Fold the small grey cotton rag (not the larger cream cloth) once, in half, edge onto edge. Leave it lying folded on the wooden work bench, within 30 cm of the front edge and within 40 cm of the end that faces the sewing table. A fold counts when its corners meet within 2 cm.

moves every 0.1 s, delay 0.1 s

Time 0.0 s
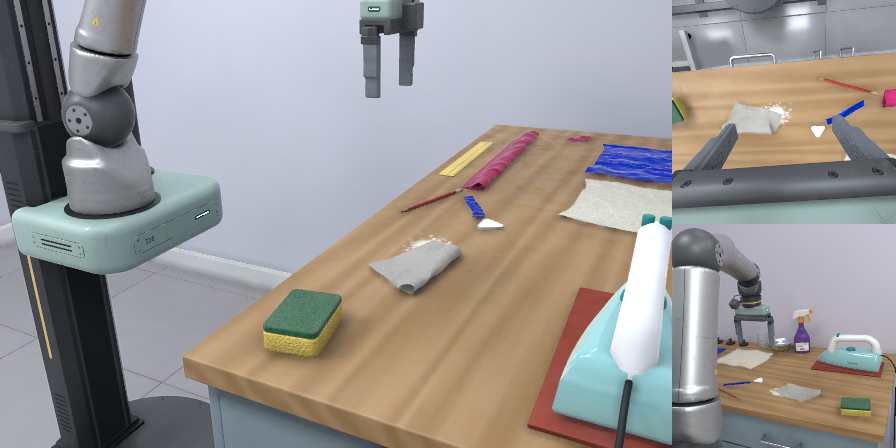C522 R518540482500600500546500589110e431463499

hold
R500501499500499500500
R500503497500497500495
R501507494500493500500
R501510491500489500496
R501513489500486500500
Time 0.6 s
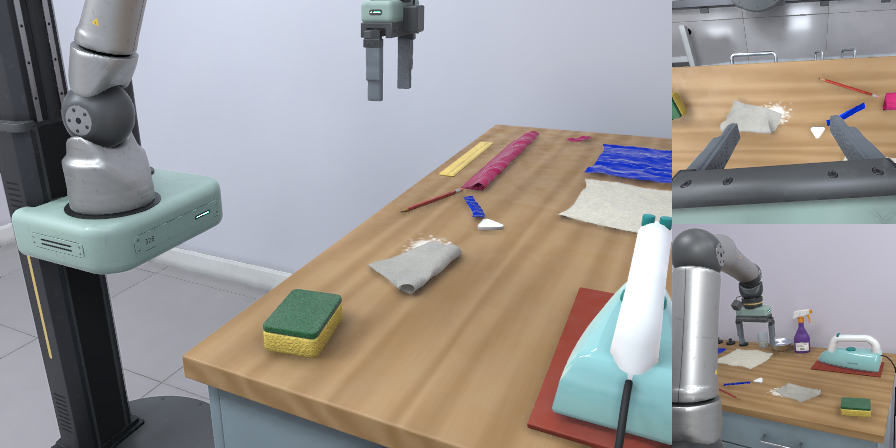C522 R518542480500600500541500591105e432464498

R501515487500484500495
R501516487500483500500
R501516486500483500496
R501516486500484500500
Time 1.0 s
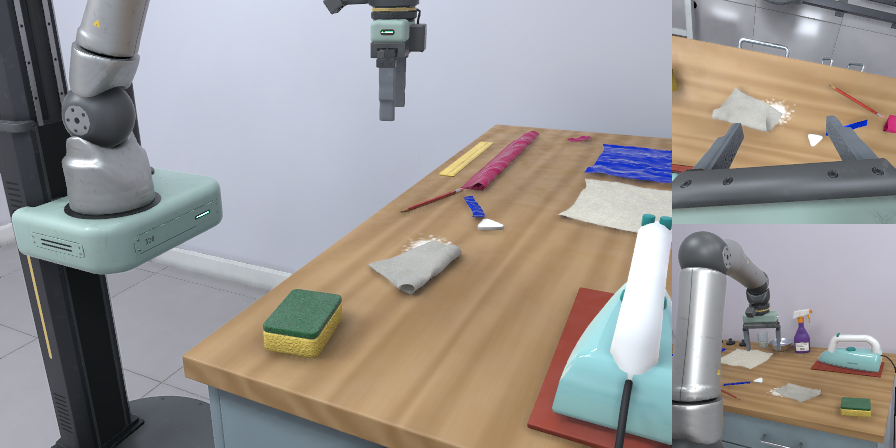C522 R519548475500600500518500598096e434465495

R502515486500484500496
R502515486500483500500
R501516486500483500495
R501516486500483500500
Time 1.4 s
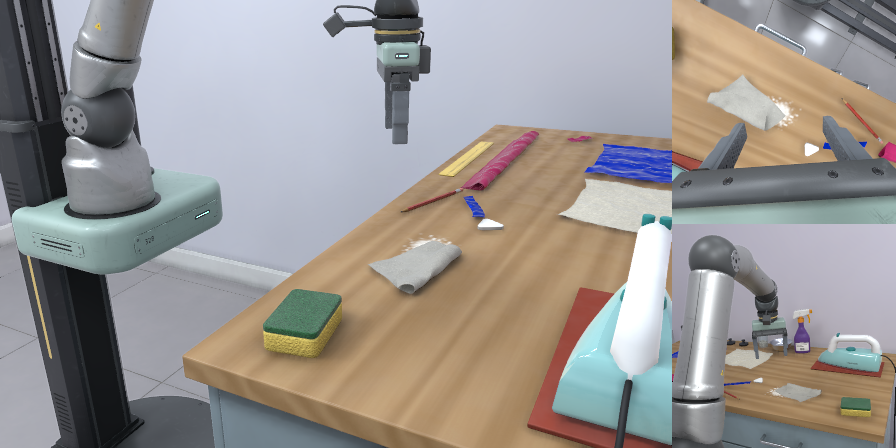C522 R519555469500600500492500600088e437467492

R501516486500483500496
R502516486500483499500
R501515487500484499496
R501515486500484500500
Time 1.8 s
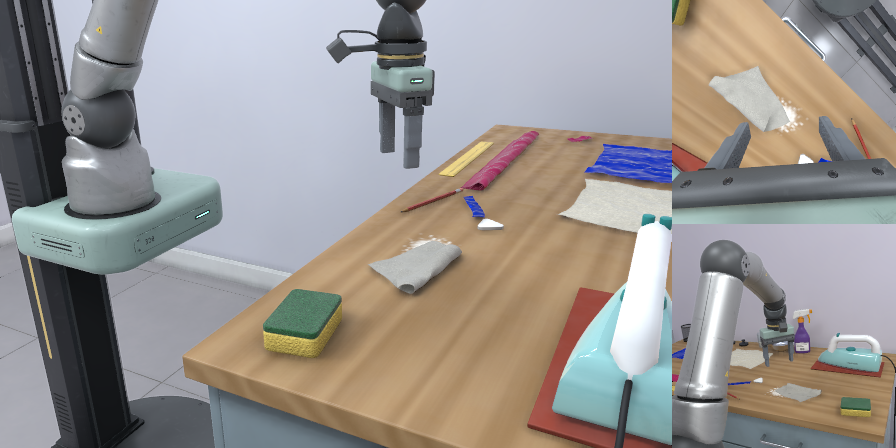C522 R520563462500600500466500594079e440470487

R501516486500483500496
R501515487499484500500
R501513488499486500500
R501511491500489500500
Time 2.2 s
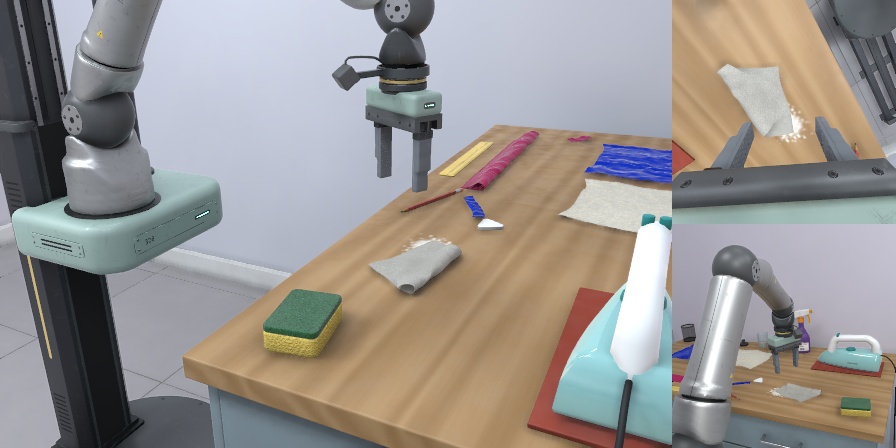C522 R521569456500600500443500582071e443472482

R501507494500493500500
R501503497500496500500
hold
hold
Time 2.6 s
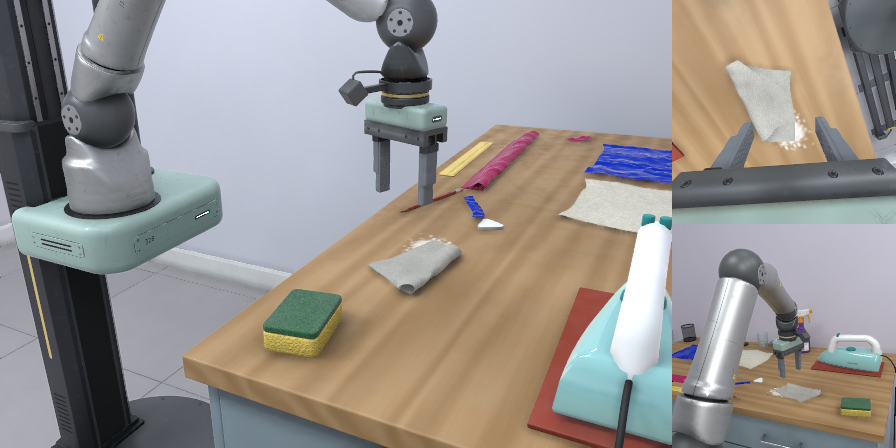C522 R521573453500600500433500575071e444474479

hold
R500505502500500500493
R500511503500500499474
R501521505499500499500
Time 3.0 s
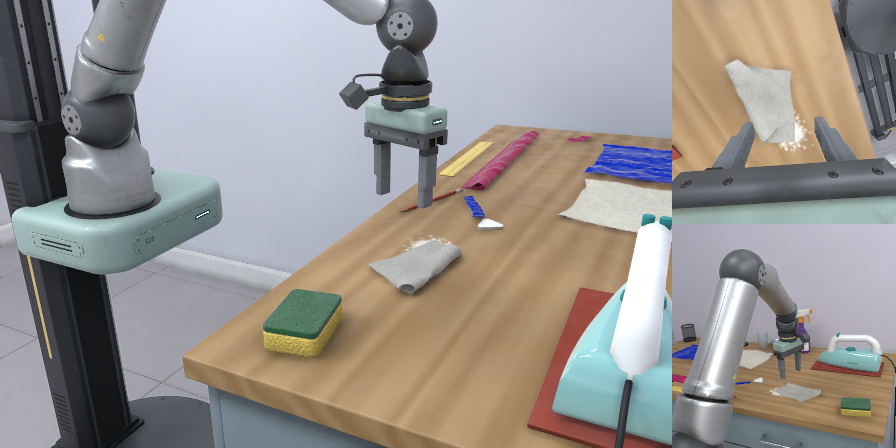C522 R521575454500600500433500574054e445474479

R502530508499500499484
R502533508
R501531507499500499500
R501527505
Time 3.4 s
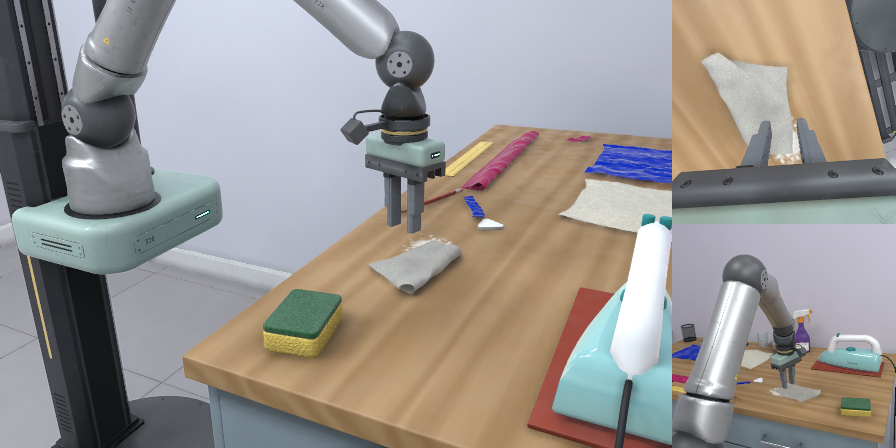C522 R522587457501600499433502575029e449477479

R500523502
R500518500
R500513500
R500506500
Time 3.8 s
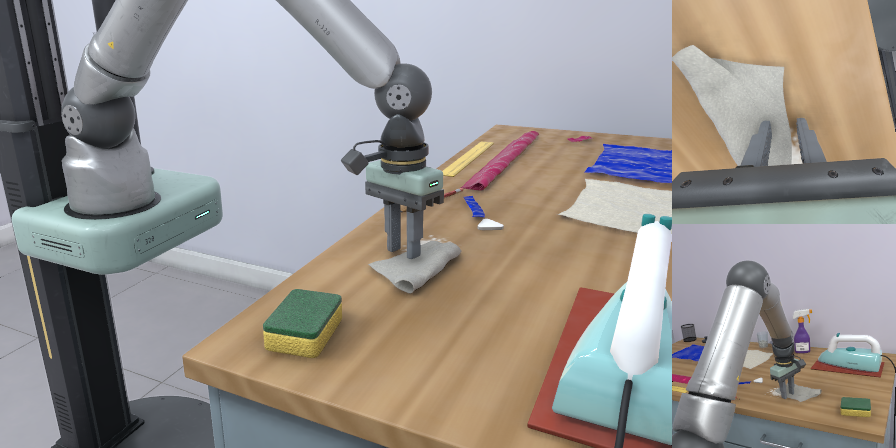C522 R522597458502600498433502574029e453481478

hold
R500503500
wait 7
R499503500500500501494
hold
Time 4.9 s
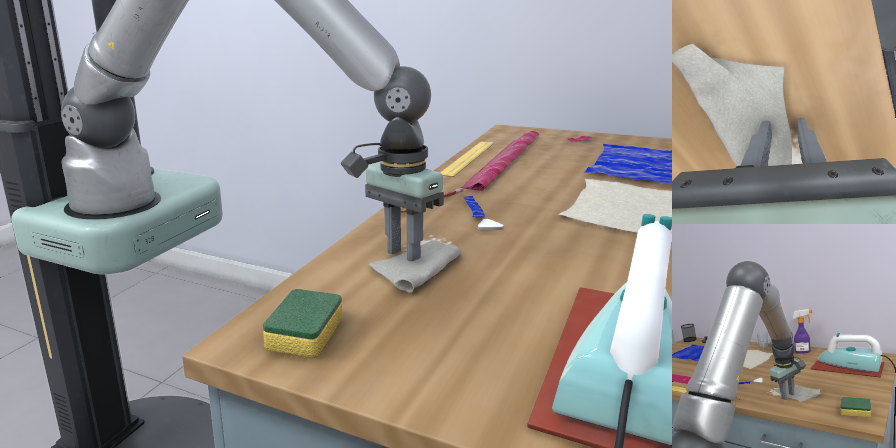C522 R522597458502600498433503574029e453481478

R499503501501500501494
hold
R499503501501500501494
hold
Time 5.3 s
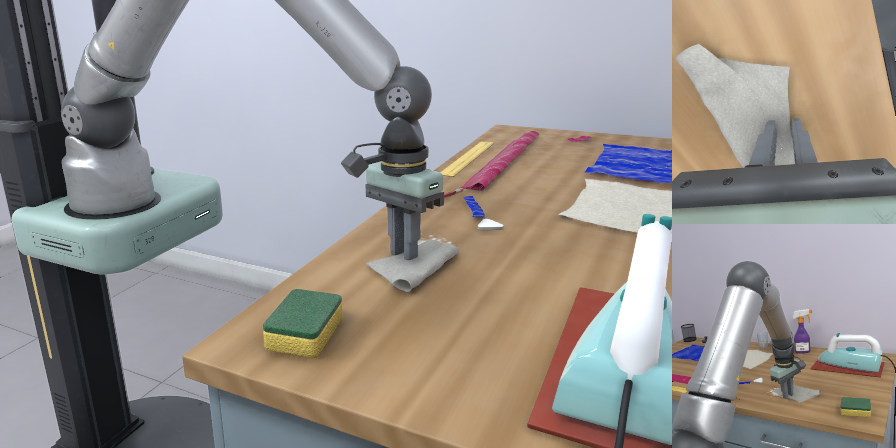C522 R522597458502600498433503575017e453481478

R499504501500500501497
hold
R499504501501500501497
R499503501
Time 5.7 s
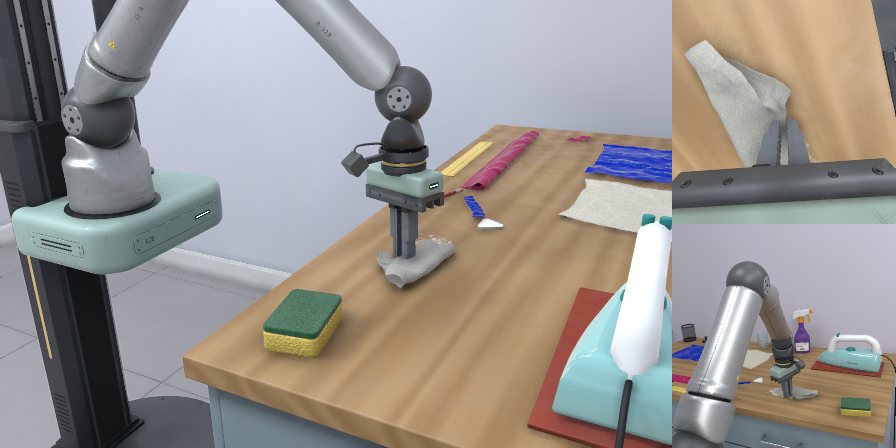C522 R522597458502600498433503575007e453481478

hold
R499504501500500500500
hold
R499503501
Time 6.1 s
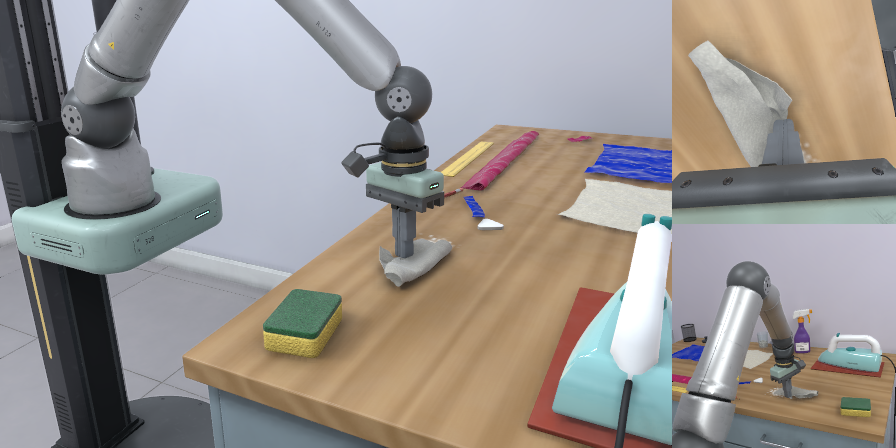C522 R522597458502600498434503575000e453481478

hold
hold
R499504501
hold
hold
R499503501
hold
hold
R499504501
hold
hold
hold
R499503501
hold
hold
R499504501
hold
hold
R499503501
hold
hold
R499504501
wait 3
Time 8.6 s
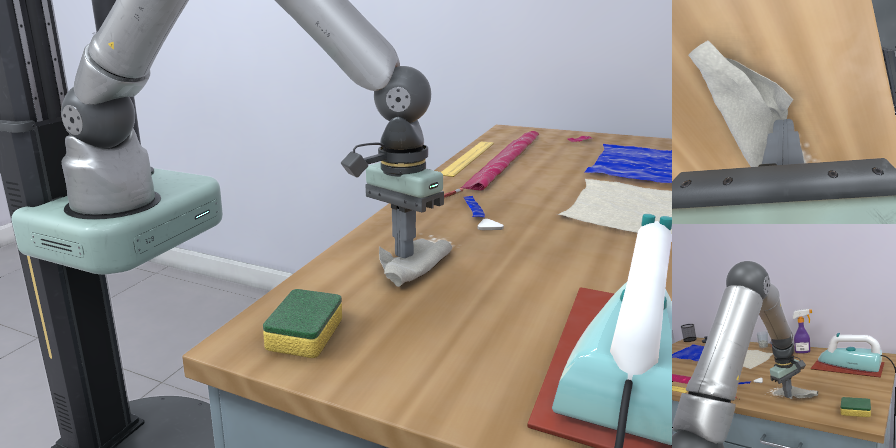C522 R522597458502600498434503575000e453481478

R499503501
hold
hold
R499504501
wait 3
R499503501
hold
hold
R499504501
hold
hold
R499499501
R499492500501500501519
R499480498
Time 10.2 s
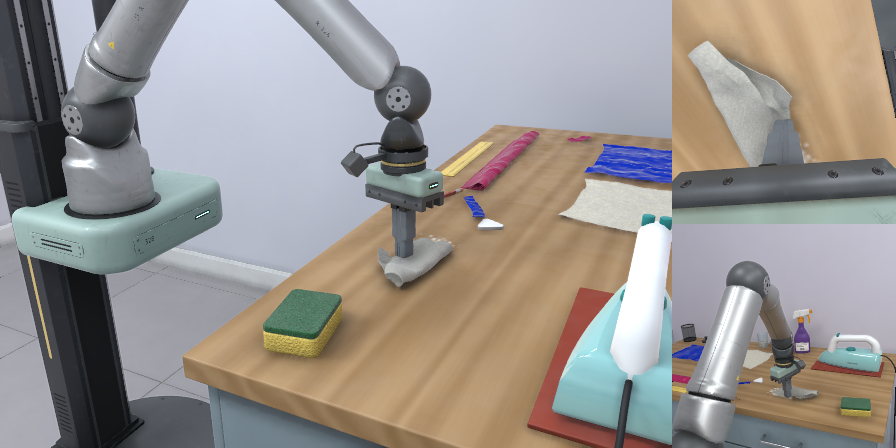C522 R522597458502600498433503575000e453481478

R500470495501500501540
R500466493501500501531
R499468493501500501513
R499476495
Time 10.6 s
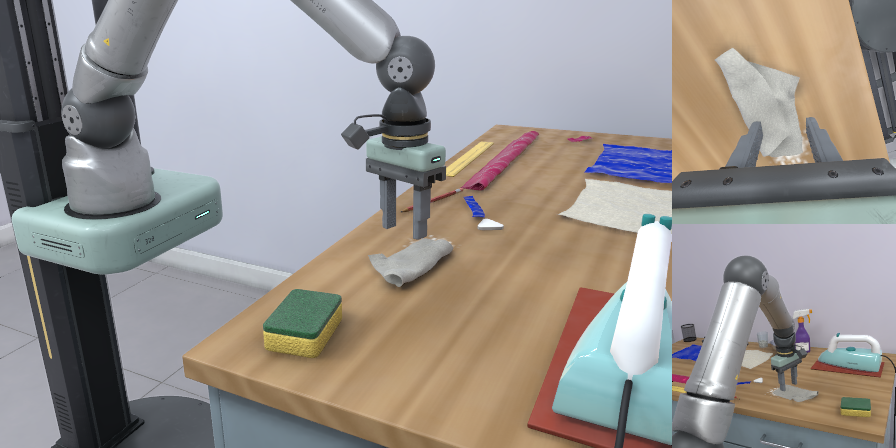C522 R522585456501600499433501575050e449477478

R500486496
hold
R500499499
hold
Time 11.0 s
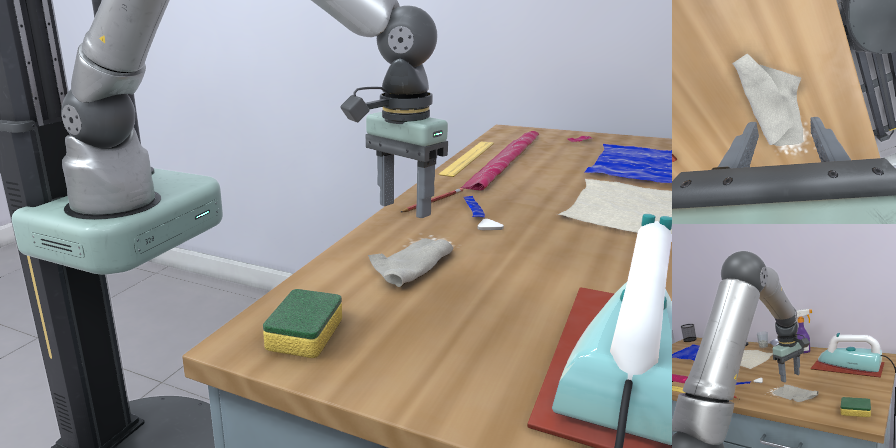C522 R522578454501600500433501575060e446476479

R500500500
R500501500500500500494
R499507500500498500500
R497514499499496499500
R495523498497493497500
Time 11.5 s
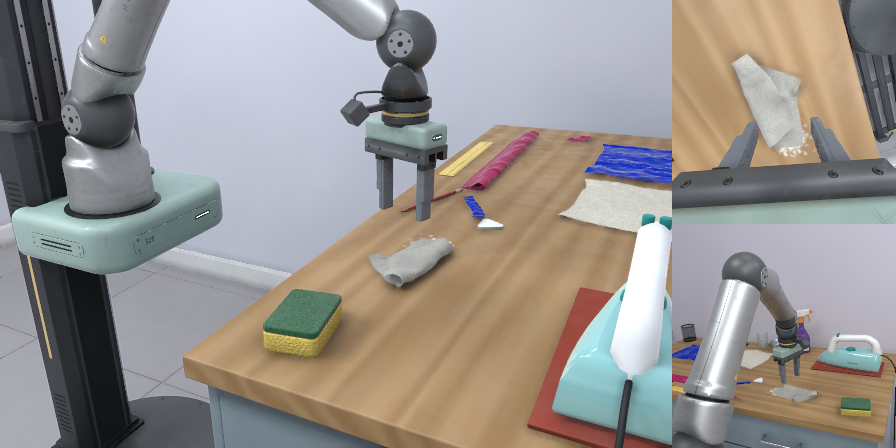C522 R521580454501600500432501573060e446476478

R495529498496491496500
R496529499498494498494
R498525500
R499520500500499500494
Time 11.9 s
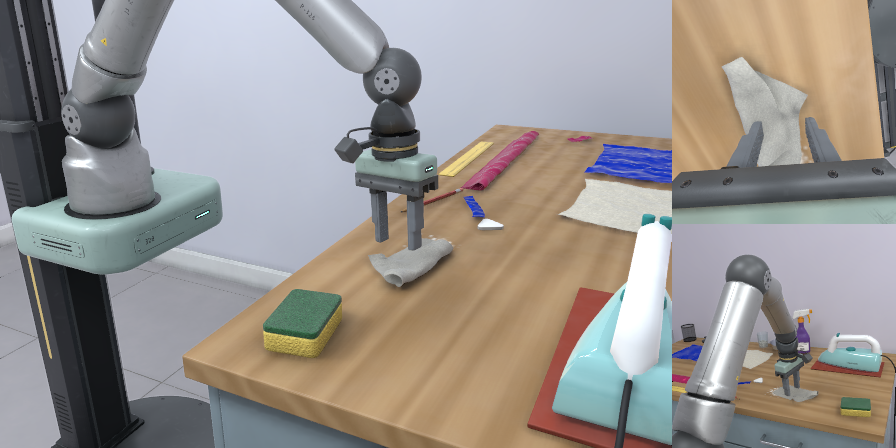C522 R519592453504600496425506566048e448478477

R500515500
R500509500500500500494
hold
R501502499499500500494
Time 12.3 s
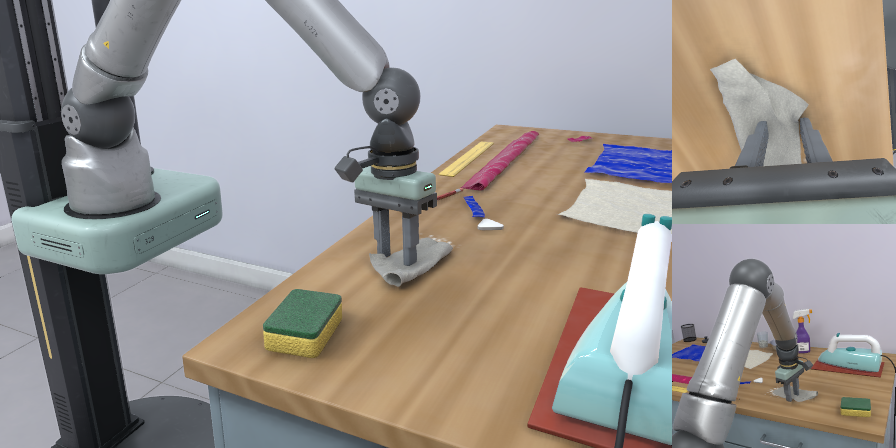C522 R519597453504600496425505566037e451480475

hold
R500502499500500499494
hold
R500502499500501500494
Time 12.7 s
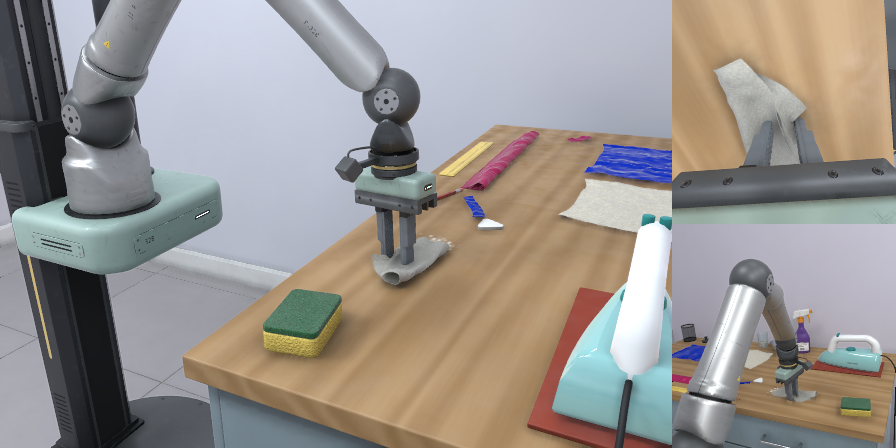C522 R519597453505600496425506565025e450480475

hold
R500502500500500500494
hold
R499502500500500500497
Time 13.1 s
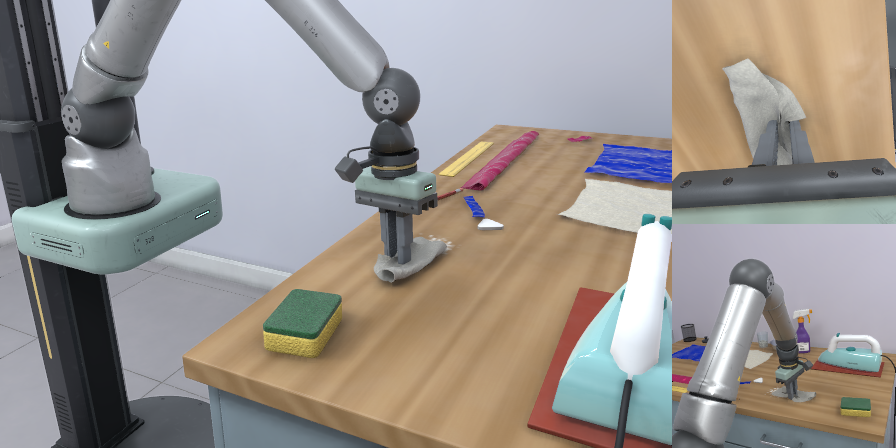C522 R520597453505600496425506566013e450480475

R499503500
R499503500500500501497
hold
R499503501500500500504
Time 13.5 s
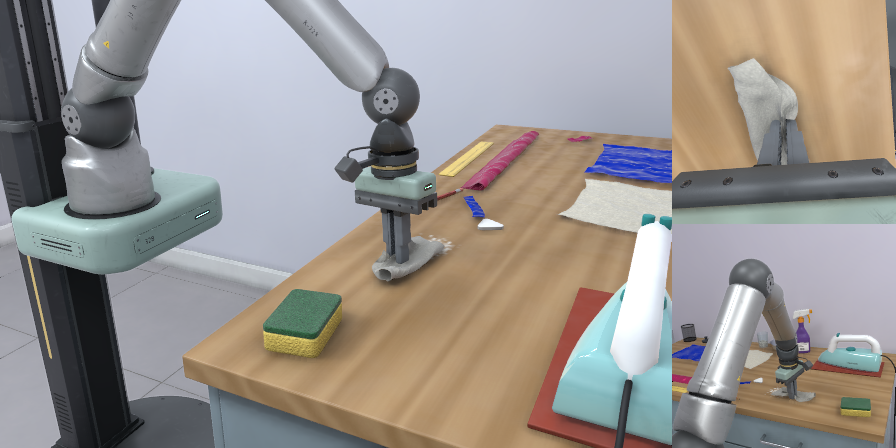C522 R520597453505600496425507566006e450480476

hold
hold
R500503500501500501497
hold
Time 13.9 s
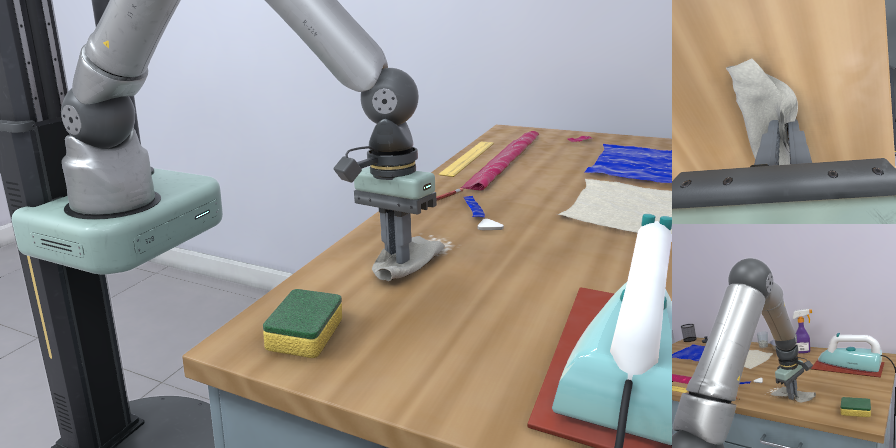C522 R519597453505600495425507566010e450480476

R500504500500500501505
hold
R500503500
R500503500501501500497
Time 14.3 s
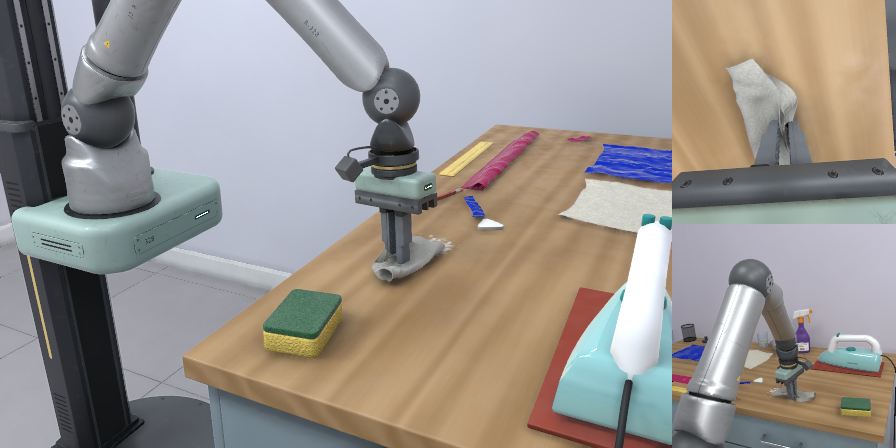C522 R519597453505600495425506565010e451480476

hold
R499503500500500500505
hold
hold
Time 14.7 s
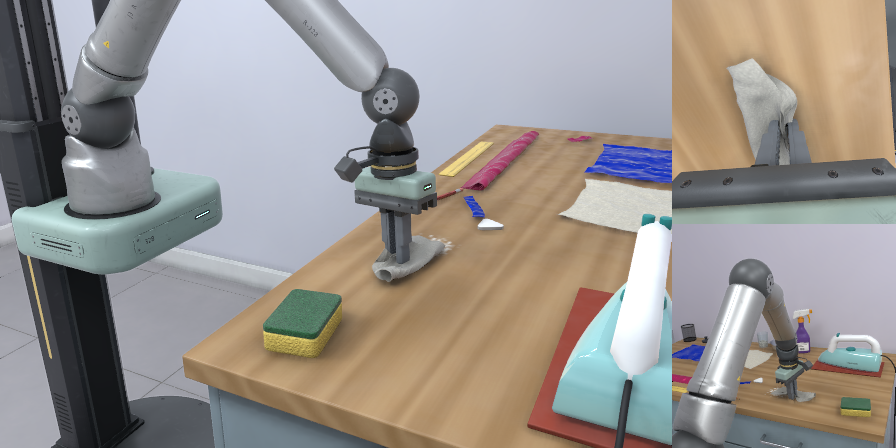C522 R519597453505600496425507566009e450480476

R503503498501500502514
R505503495502500502529
R507503494502500501500
R507503494501500501513
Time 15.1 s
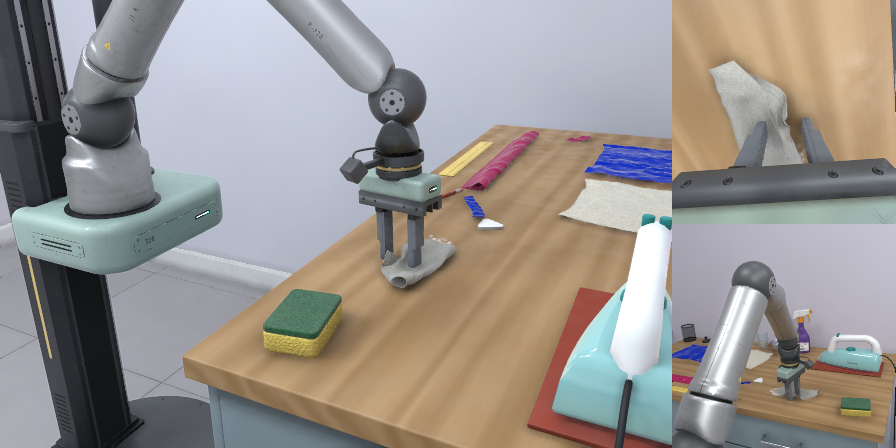C522 R521597452503600498425504566038e451481474

R508503493
R507503493500500500515
R506503494
R506503494500500500514
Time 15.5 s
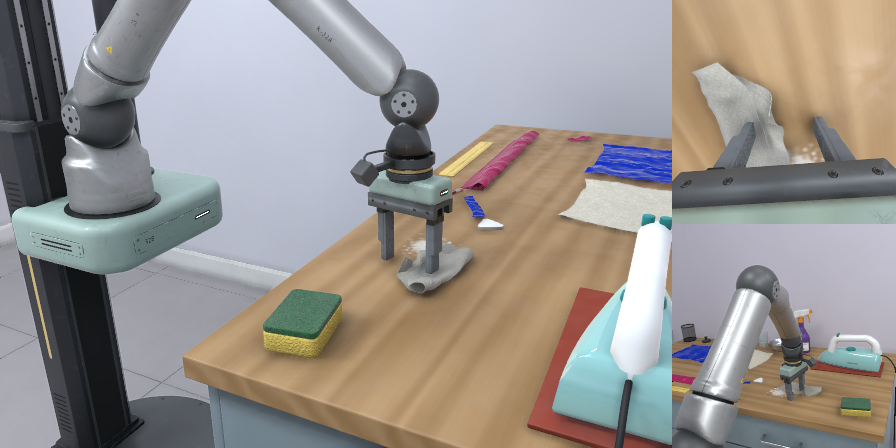C522 R524597450502600499425502566067e453484472

R507503494
R506502494500500500514
R507502493
R506502494500501500514
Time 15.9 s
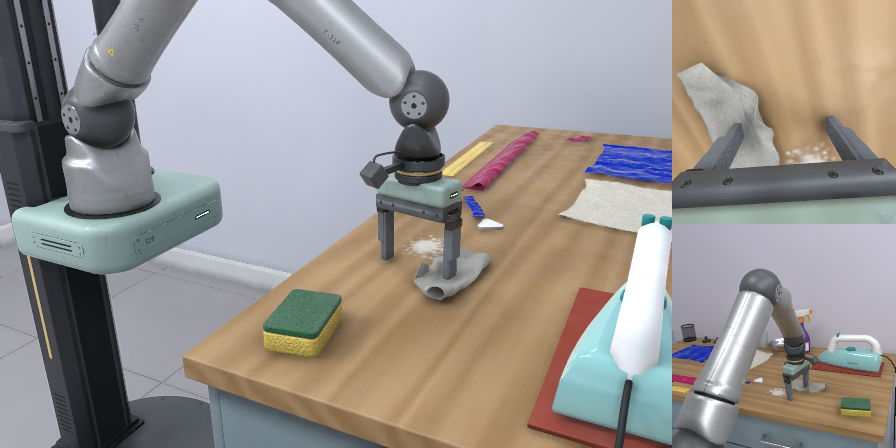C522 R526597447501600499425502566096e455486471

R506502494
R506502495
R504502496
hold
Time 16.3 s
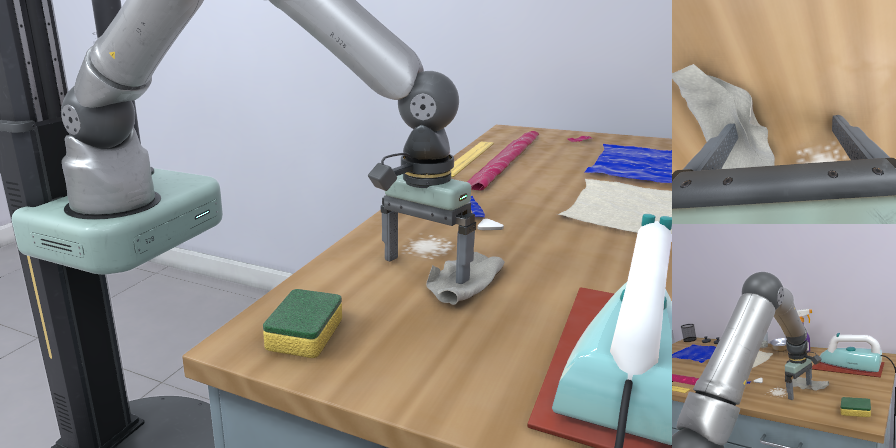C522 R529597445501600499425502566110e457488470

hold
R500497499
R501489499500500500491
R503475498
R506465496500500500470
